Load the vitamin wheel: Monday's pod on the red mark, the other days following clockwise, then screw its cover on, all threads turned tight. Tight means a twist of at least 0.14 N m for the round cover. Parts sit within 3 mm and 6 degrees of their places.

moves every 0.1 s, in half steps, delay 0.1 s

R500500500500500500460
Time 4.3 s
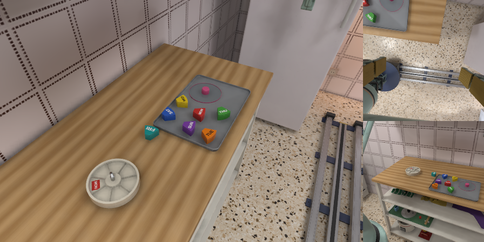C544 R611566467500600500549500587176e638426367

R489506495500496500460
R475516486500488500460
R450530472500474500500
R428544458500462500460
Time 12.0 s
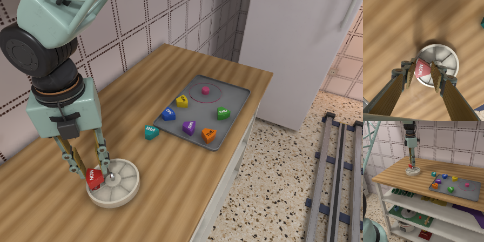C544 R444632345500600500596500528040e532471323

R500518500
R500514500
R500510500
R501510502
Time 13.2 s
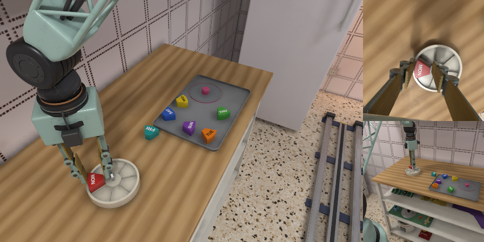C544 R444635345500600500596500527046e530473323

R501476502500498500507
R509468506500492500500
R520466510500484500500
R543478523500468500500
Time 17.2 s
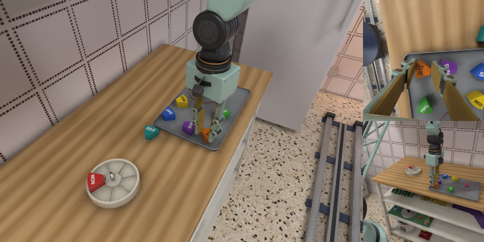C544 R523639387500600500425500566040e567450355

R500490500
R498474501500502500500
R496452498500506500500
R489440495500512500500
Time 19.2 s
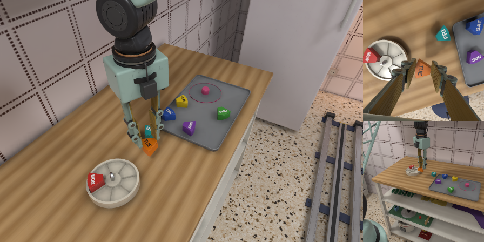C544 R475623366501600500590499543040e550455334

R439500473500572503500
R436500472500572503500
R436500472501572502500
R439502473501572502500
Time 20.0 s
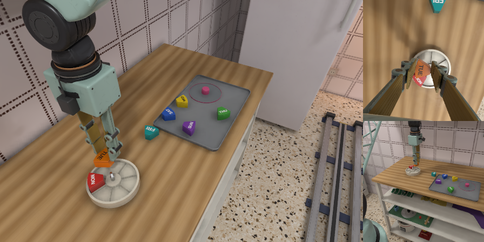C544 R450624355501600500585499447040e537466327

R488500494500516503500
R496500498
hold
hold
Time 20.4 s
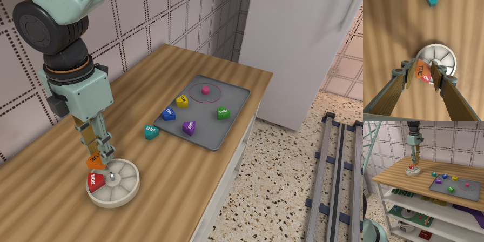C544 R448624354500600500581500441040e537466327

R501512502
R501524502500498500500
R500534503
R501532502
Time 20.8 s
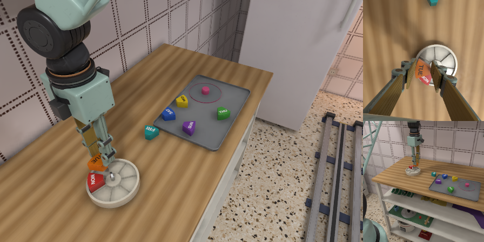C544 R448628354501600500581499442040e535469328

R501528502501498502500
R500524500
R500518500
R500514500
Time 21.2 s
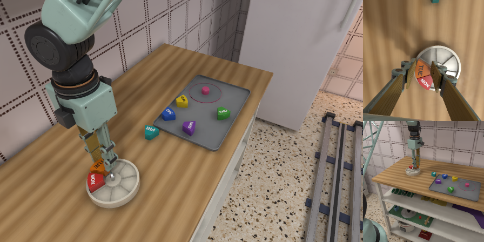C544 R448634355500600500582500443040e533471328

R500510500
R500512500
hold
hold
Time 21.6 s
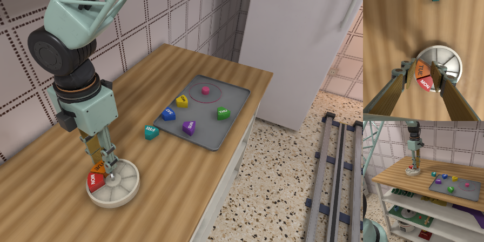C544 R448635354499600500582500443040e533472328

R500500500500500500500
hold
hold
hold
R500500500500500500510
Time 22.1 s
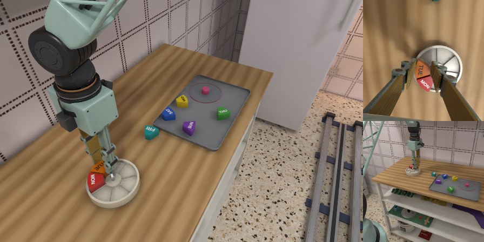C544 R448635354499600500582501442040e533472328

R500500500500500500506
hold
hold
R500496500
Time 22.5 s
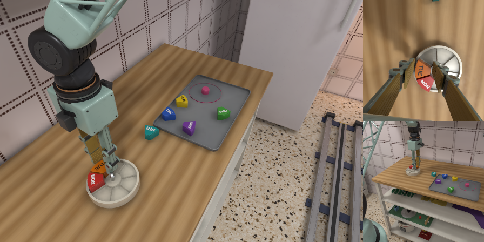C544 R448635354500600500582500442046e533472328

R501488502
R503476505499498498507
R509468513499496498500
R521470529500490500500
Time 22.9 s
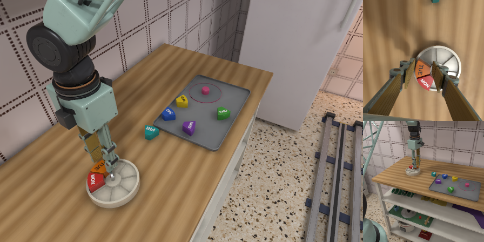C544 R449631355500600500582500443047e535469329

R541482554500482500500
R557494577500474500500
R567502590499468498500
R569500593499466498500
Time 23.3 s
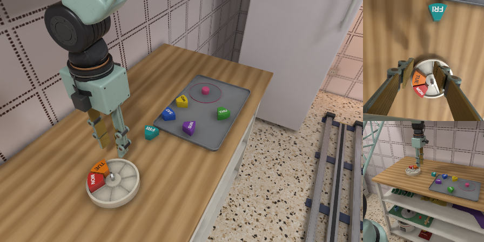C544 R458628368499600500590501457053e542465337

R571498596502466499500
R571498596502466499500
R573500595502466499500
R571502596502466499500
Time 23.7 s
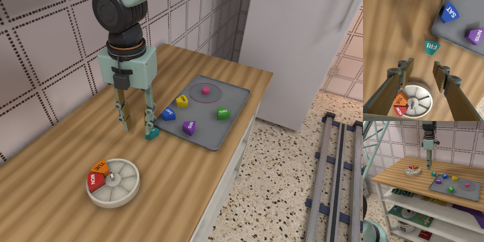C544 R473628388499600499598501481053e551462350

R573500595503466498500
R571500596502468496500
R571502596502468496500
R570506595503466498500
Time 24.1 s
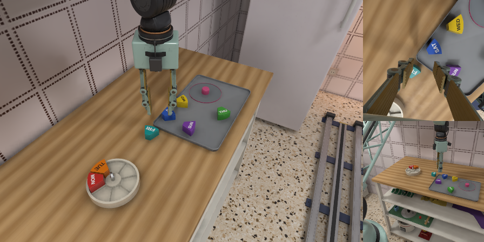C544 R489628409499600499600501506053e559461362

R567512590502468499500
R559516579502472499500
R543518560503480498500
R527512535503488498500
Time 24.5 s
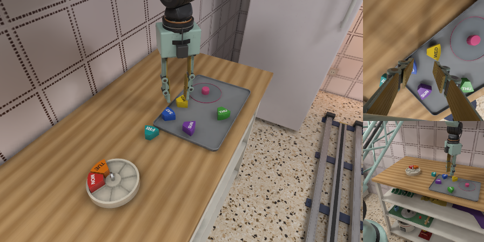C544 R502631427499600498596501529053e566463373

R512506516
R502502503
hold
hold
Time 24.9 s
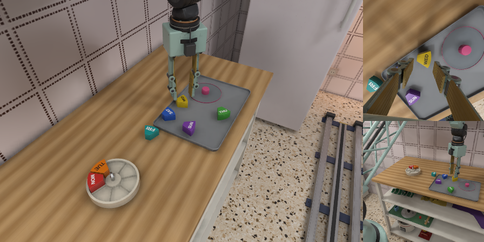C544 R504632430500600499595500532053e566464374

R500510500
R499520498500502500500
R499528498500504500500
R499526498
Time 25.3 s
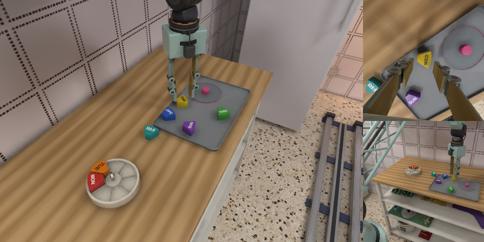C544 R504635430500600499595500531053e565466375

R500522500
R500516500501500502460
R500508500501500502460
R500504500500500500460
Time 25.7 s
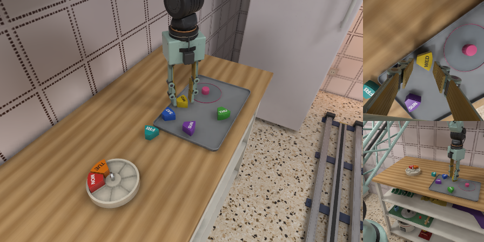C544 R504639430500600500595500530053e564468376

hold
R498500501500500500460
R500500500500500500490
R500500500500500500490
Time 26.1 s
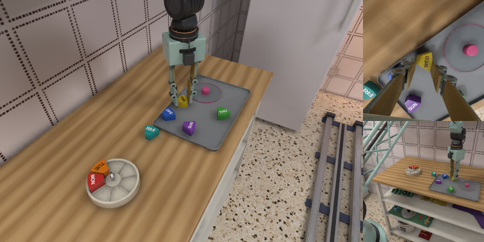C544 R504639430500600500595500530040e563468376

R500500500500500500490
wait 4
R500488500
R499472498
R497452492500496500500
R489442481500490500500
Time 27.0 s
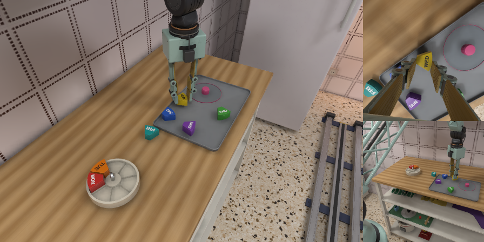C544 R504634429500600500595500531040e565465374

R470442455499478498500
R453452428499464498500
R438472407500452497500
R433488393499446498500
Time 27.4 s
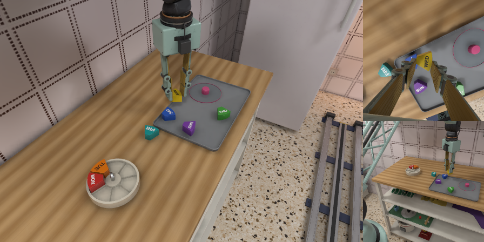C544 R495624415500600501584500554040e563458363

R430500388497444500500
R430502388498444501500
R430500388498442501500
R430500388497444502500
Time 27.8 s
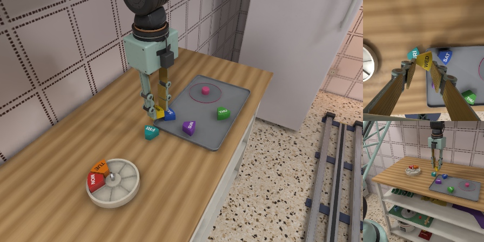C544 R480624392501600502555498584040e554458348

R430500388496444501500
R431500390496444501500
R432502394497446502500
R436504400497450502500
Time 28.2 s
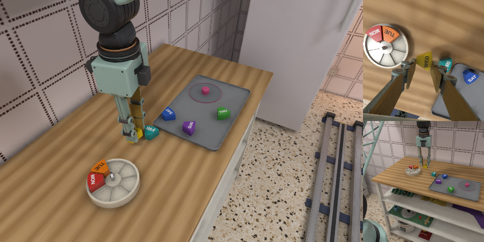C544 R466624368501600501516499599040e546460335

R451504424497462502500
R467504450497474502500
R485502476497488502500
R495500493497496502500
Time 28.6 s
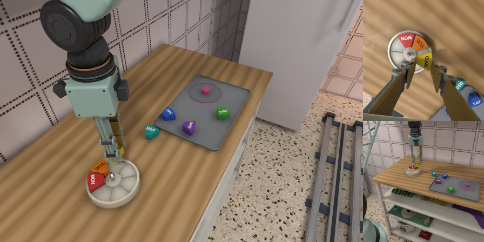C544 R458624356501600501495499600040e541462328

R501500502
hold
R500502500
R500510500500502500500
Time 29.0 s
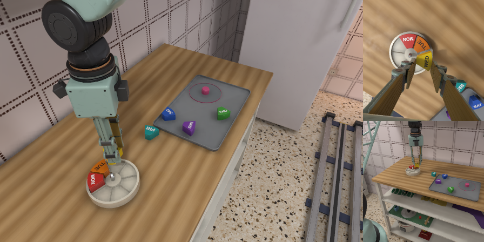C544 R458625356500600500495500600040e542461329

R501522502500504500500
R501532502
R501534502501502502500
R500530500
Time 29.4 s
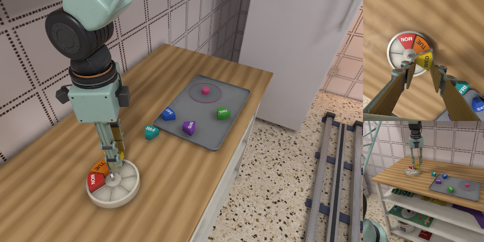C544 R458630356500600500497500600040e539465330

R500524500
R500516500
R500514500
R500510500
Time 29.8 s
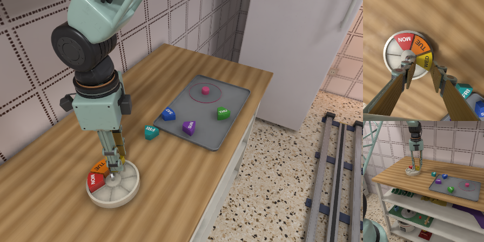C544 R458634356500600500497500600040e538466330

R500510500
hold
hold
hold
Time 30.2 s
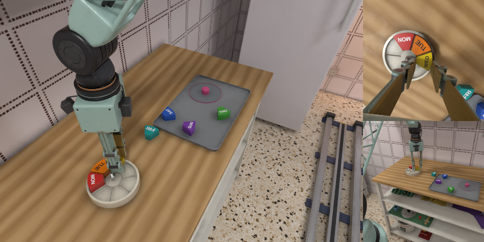C544 R458635356499600500497500600040e537467330

R500502500499500498510
R500502500500500500507
hold
hold
hold
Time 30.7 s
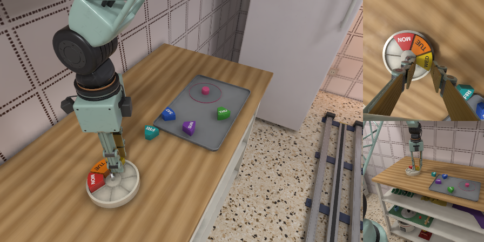C544 R458635356499600500497500600040e537467330

hold
hold
hold
R500492500
